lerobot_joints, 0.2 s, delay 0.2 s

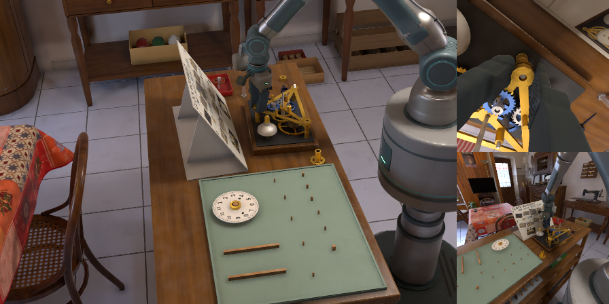R joints 11 37 105 -8 35 147, 574 -130 96, 5 -9 -99, 47 -88 10, 23. Torso joints 165. Base. Camera 554 1607 1242, 5 -79 -61, -100 -3 -5
{"j1.pos": 11.5, "j2.pos": 36.5, "j3.pos": 104.8, "j4.pos": -7.7, "j5.pos": 34.9, "j6.pos": 146.6, "grip.pos": 25, "t1.pos": 164.8, "forward.pos": 0.0, "left.pos": 0.0, "turn_left.pos": 0.0}

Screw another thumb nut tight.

{"j1.pos": 11.4, "j2.pos": 36.4, "j3.pos": 104.9, "j4.pos": -7.7, "j5.pos": 35.0, "j6.pos": 146.5, "grip.pos": 42, "t1.pos": 164.9, "forward.pos": 0.0, "left.pos": 0.1, "turn_left.pos": 0.0}
